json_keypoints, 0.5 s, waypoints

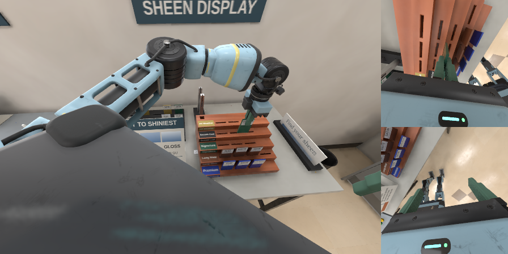R 317 -235 344, 0 0 -100, 1 -100 0, 110. L 533 54 211, -1 1 -100, -79 -62 0, 5. Base. Head 33 47. Camera 82 44 589, 57 38 -73, 55 -83 0
{"right": {"points": [317.3, -235.6, 464.4, 316.7, -170.2, 344.6, 317.9, -300.2, 344.2]}, "left": {"points": [534.0, 53.0, 331.1, 522.7, 46.2, 211.1, 542.6, 61.8, 211.0]}, "base": [0.0, 0.0, 0.000], "head": [0.585, 0.823]}

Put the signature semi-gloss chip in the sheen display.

{"right": {"points": [316.9, -236.0, 464.3, 317.3, -170.3, 344.7, 317.2, -300.3, 343.9]}, "left": {"points": [547.4, 3.0, 285.5, 539.0, -2.6, 165.5, 554.9, 9.8, 165.5]}, "base": [0.1, -0.1, 0.000]}
